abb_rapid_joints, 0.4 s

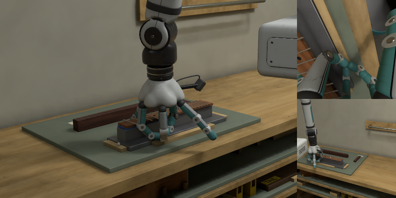R joints 0 45 120 -16 14 -74, 488 -19 25, 2 -7 -100, 0 100 -7, 2, tips 0 -8 134, 113 -36 129, 7 7 135, -6 7 135, -112 -36 130. Torso joints 871. Base. Camera -119 904 415, 55 -79 -26, -82 -57 -2
MoveAbsJ [0.3,45.5,119.6,-16.2,14.3,-74.5], vmax, fine, tool0;
g_MoveTo 1.8;
Set_thumb [0.0,-7.5,133.6];
Set_index [112.6,-36.3,129.2];
Set_middle [6.6,7.0,134.8];
Set_ring [-6.2,7.3,134.8];
Set_little [-111.7,-35.9,130.4];
Set_torso [870.6];
Set_base [0.0,0.0,0.0];

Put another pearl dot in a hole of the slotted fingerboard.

MoveAbsJ [0.4,43.4,120.4,-14.9,15.4,-75.8], vmax, fine, tool0;
g_MoveTo 0.0;
Set_thumb [0.0,-4.0,129.7];
Set_index [106.6,-34.3,134.2];
Set_middle [3.0,4.5,130.6];
Set_ring [-3.3,4.7,130.9];
Set_little [-107.3,-34.7,134.7];
